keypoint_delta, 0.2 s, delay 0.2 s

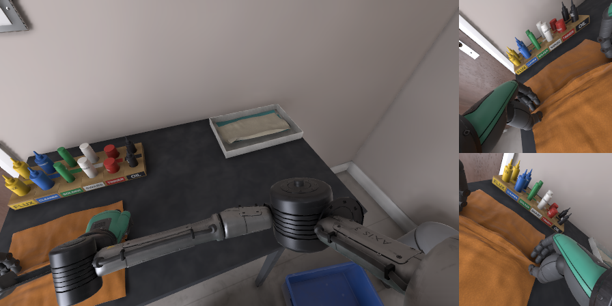R -258 496 171, -5 100 4, -35 -5 93, 12, tips 14 35 124, 21 66 125, 4 59 126, -10 42 60, -22 40 55. L -446 497 95, 3 100 7, 37 6 -93, 12, tips 15 -36 124, 21 -66 126, 4 -59 125, -10 -40 66, -21 -39 60. Base. Head -9 41. Camera 512, 1 74 68, 100 -2 0

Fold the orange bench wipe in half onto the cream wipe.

R500502500496500510504502487t504519494i500485495m501491496r500500500l500500500 L499502499503500495500500504t500502500i500500500m500501500r500500500l500500500 B500500500 E499500
